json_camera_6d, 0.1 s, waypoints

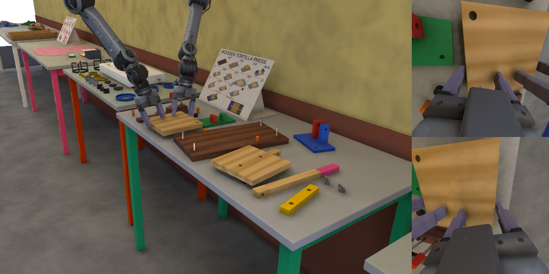R -219 -75 1609, 30 88 37, -70 47 -55, 70. L -107 -104 1676, -12 99 12, -90 -6 -42, 70. Base. Camera 1407, 0 -92 -38
{"right": {"position": [-0.219, -0.075, 1.609], "rotation": [0.653, 0.093, -0.752, -0.695, 0.467, -0.546], "gripper": 0.070}, "left": {"position": [-0.107, -0.104, 1.676], "rotation": [0.409, 0.156, -0.899, -0.905, -0.061, -0.422], "gripper": 0.070}, "base": [0.000, 0.000, 0.000]}

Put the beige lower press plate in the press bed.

{"right": {"position": [-0.212, -0.077, 1.613], "rotation": [0.651, 0.094, -0.753, -0.693, 0.478, -0.540], "gripper": 0.070}, "left": {"position": [-0.114, -0.102, 1.672], "rotation": [0.412, 0.155, -0.898, -0.901, -0.079, -0.427], "gripper": 0.070}, "base": [0.000, 0.000, 0.000]}
